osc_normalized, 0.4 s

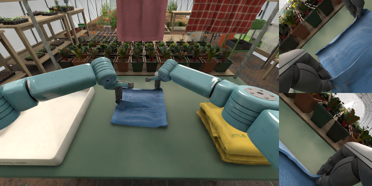R 764 -104 26, 11 1 -99, 99 0 11, 0, tips 15 36 125, 21 50 125, 4 48 124. L 623 99 55, -10 0 -99, -99 0 10, 0, tips 15 -43 125, 20 -51 126, 4 -49 126. Base. Head 0 40. Camera 206 0 450, 77 0 -64, 0 -100 0

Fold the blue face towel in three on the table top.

[0.000, 0.000, 0.000, 0.000, 0.000, 0.000, 1.00, 0.000, 0.000, 0.000, 0.000, 0.000, 0.000, 0.000, 0.000, 0.000, -0.154, 0.001, 0.034, -0.003, 0.231, -0.002, 1.00, 0.000, 0.000, 0.000, 0.000, 0.000, 0.000, 0.000, 0.000, 0.000, 0.000, 0.000, 0.000, 0.000, 0.000]
